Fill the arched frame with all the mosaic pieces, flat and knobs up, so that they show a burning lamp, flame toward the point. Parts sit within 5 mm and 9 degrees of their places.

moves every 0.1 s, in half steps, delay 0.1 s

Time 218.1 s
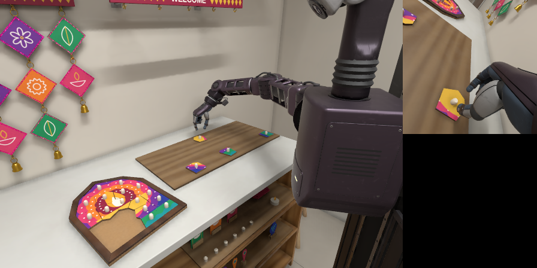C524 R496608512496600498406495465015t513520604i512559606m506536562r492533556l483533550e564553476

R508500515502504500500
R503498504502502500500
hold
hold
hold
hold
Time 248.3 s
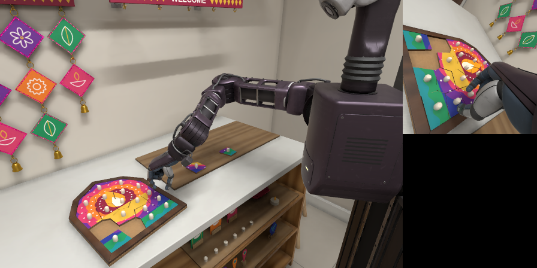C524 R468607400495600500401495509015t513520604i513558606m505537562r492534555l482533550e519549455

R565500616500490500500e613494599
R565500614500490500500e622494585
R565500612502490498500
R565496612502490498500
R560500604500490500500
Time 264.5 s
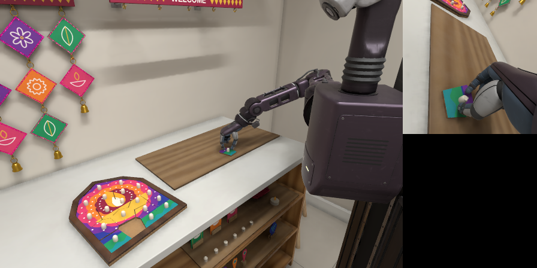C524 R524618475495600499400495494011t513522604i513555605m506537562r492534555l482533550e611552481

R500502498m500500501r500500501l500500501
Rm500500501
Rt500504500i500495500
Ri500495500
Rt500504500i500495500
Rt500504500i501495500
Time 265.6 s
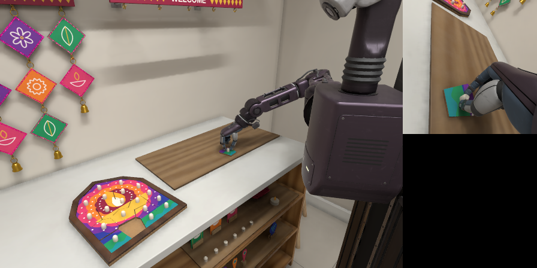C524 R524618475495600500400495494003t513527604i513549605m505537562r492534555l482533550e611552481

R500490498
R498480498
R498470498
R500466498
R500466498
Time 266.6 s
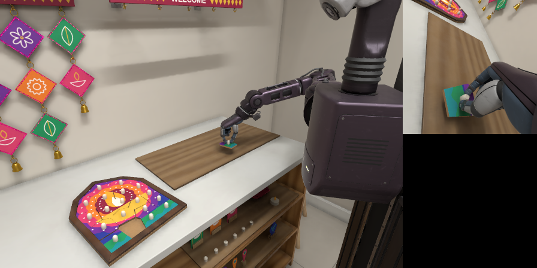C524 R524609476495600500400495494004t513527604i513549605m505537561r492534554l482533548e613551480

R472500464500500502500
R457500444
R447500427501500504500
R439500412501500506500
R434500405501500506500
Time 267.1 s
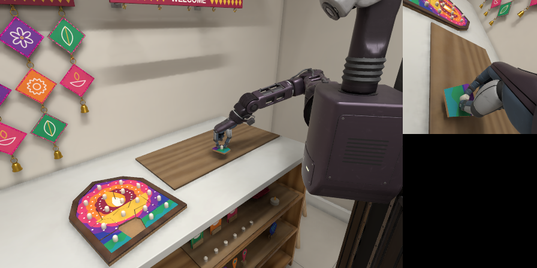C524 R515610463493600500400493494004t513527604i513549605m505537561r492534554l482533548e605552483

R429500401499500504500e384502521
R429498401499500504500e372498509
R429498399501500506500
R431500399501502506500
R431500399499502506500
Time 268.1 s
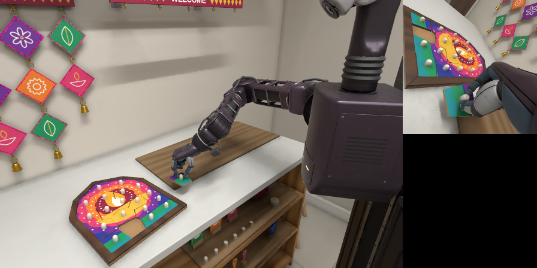C524 R478609411484599501401484495004t513527604i513549605m505537561r492534554l482533548e540555474

R431500399501500506500
R431498399501500506500
R431498399501500506500e430512407
R433500403501500506500e440506408
R443504415501500506500e453506414
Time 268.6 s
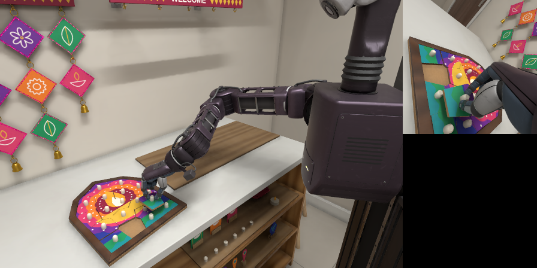C524 R459610385480598501402480495004t513527604i513549605m505537561r492534554l482533548e517559451

R454510432499500506500
R467510452
R480508471
R490504485
hold
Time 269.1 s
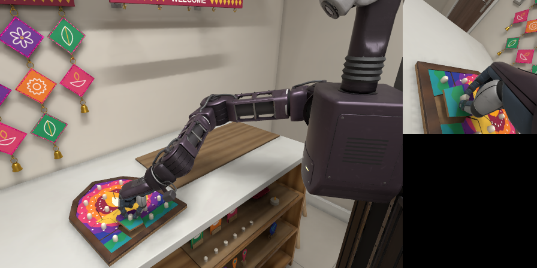C524 R449612371477597501403477495004t513527604i513549605m505537561r492534554l482533548e509562435

hold
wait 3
R504498499
hold
hold
hold
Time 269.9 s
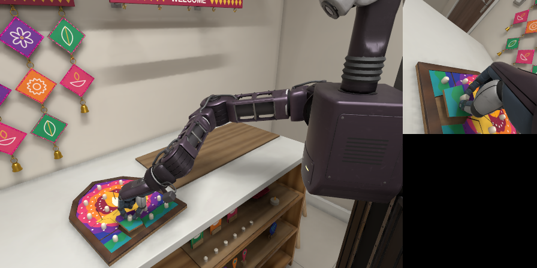C524 R449612371477597500403477495004t513527604i513549605m505537561r492534554l482533548e509562434

R502504500502500502500
R502508500
R502512500
R500514498
R500512498
R502510498
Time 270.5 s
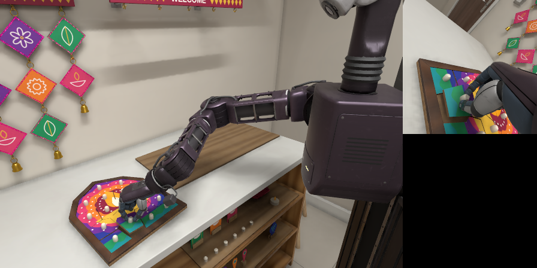C524 R449614372476597501403476495004t513527604i513549605m505537561r492534554l482533548e509564434

R504506499
R506502499
R508500499
R508500499
R504502497501500496500
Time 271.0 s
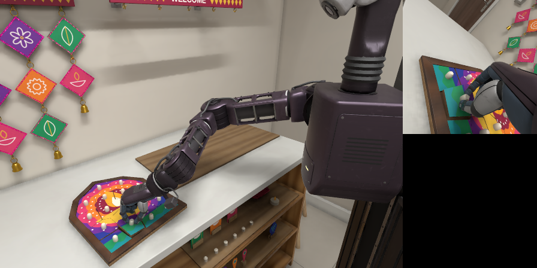C524 R450616372476597501403476495004t513527604i513549605m505537561r492534554l482533548e510565434

R502504498501500490500
R498504498500500484500
R498504498499500482500e495484493
R496504499499500482500
R496502499500500484500
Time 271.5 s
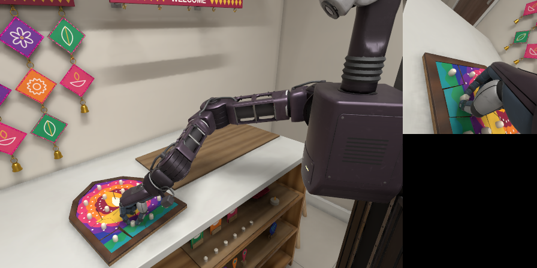C524 R450617372486599501401486495004t513527604i513549605m505537561r492534554l482533548e509563433

R498502498500500486500
R500502498
R500502500499500496500
hold
hold
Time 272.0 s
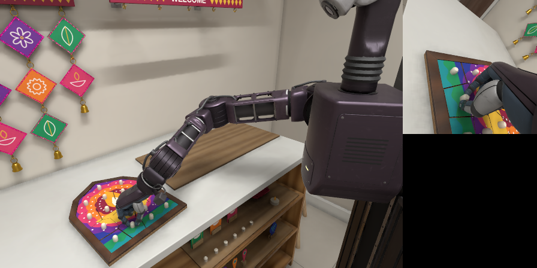C524 R450618372496600501400497495003t513527604i513549605m505537561r492534554l482533548e508562431

hold
Ri500499500
Rt500501500i500499500
Rt500498500i500502500
Rt500495500i500504500
Ri500505500
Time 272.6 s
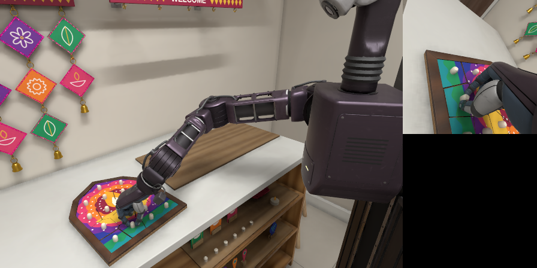C524 R450618372497600501400497495004t513526604i513550606m505537561r492534554l482533548e508562431

Rt500498500i499505500m500500501l500500501
Rr500500501
Rm500500501
R502494498t500498500i500503500m500500501r500500501
R502482498t500497500l501500501
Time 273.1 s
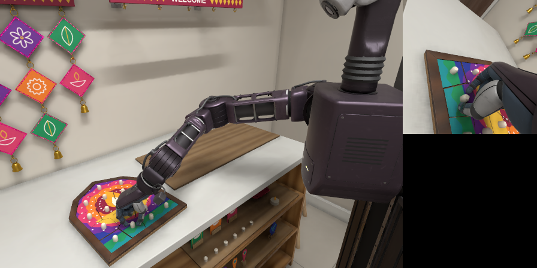C524 R450618372497600501400497495011t513523604i512556605m505537561r492534555l482533549e508562431

R504470499
R506460501498500502500
R514460510
R528464522
R530474524e511476537
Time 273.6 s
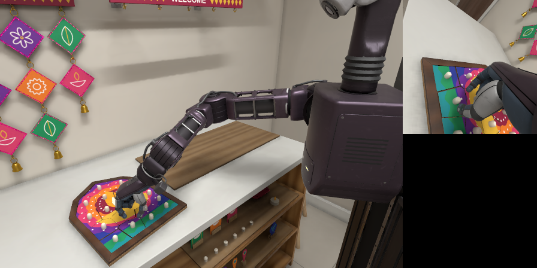C524 R451611373496600500400496495015t512520604i513558605m505537562r492534555l483533550e508558434

R518488512e507488519
Re500494502
hold
hold
hold
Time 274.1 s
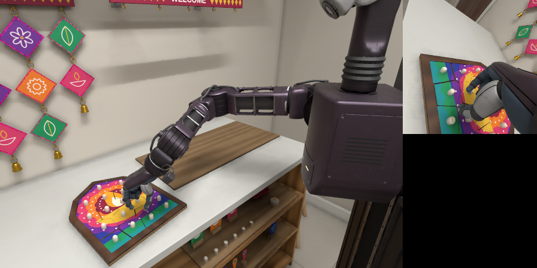C524 R454608376496600500400496495015t512520604i513558605m505537562r492534555l483533550e510555438

R502488512500502502500t500488500i500512500
R502474528500504502500t500483500i500517500
R501458546500508500500e513458534
R500444559500510500500
R500434569500512500500e524432541
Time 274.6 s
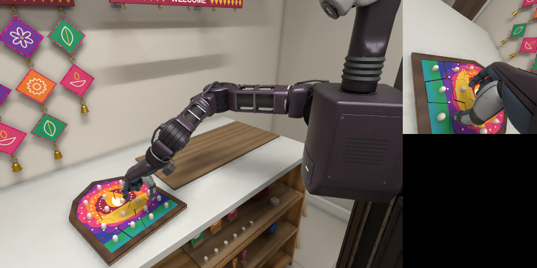C524 R454603382495600500400495498037t512506604i513573606m505537562r492534555l483533550e511551442

R501428577500514500500i500501500e533426546
R501426579500514500500e537438545
R501428577502514500500e536452539
R500436569502512500500e535450531
R500448555500510500500e529456522
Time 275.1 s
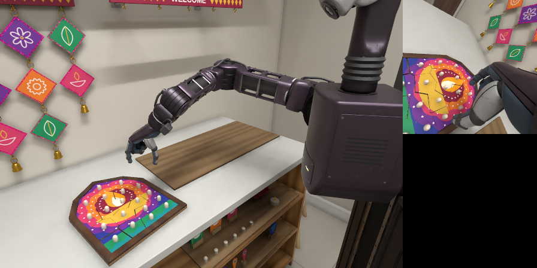C524 R454585402495600500401495510041t512503604i513575605m505537562r492534555l483533550e520536454

R500462538500508500500
R500476524
R501488510
hold
hold
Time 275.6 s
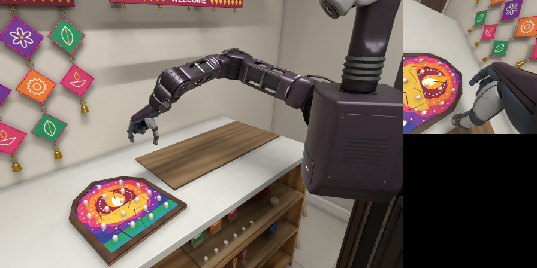C524 R454576411495600501401495516041t512503604i513575605m505537562r492534555l483533550e525529458

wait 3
R499498496
hold
R501500496
hold
hold
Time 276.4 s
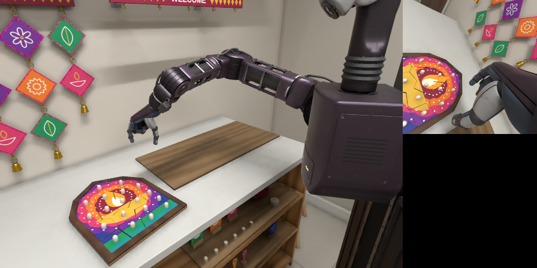C524 R454576411495600501401495516041t512503604i513575605m505537562r492534555l483533550e525529458

hold
hold
hold
hold
hold
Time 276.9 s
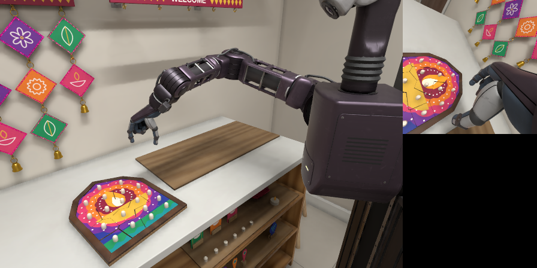C524 R454576411495600501401495516041t512503604i513575605m505537562r492534555l483533550e525529458

hold
hold
hold
hold
hold
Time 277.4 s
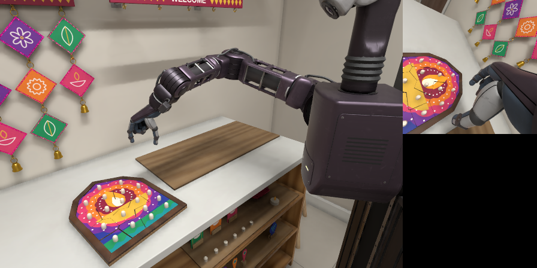C524 R454576411495600501401495516041t512503604i513575605m505537562r492534555l483533550e525529458

done
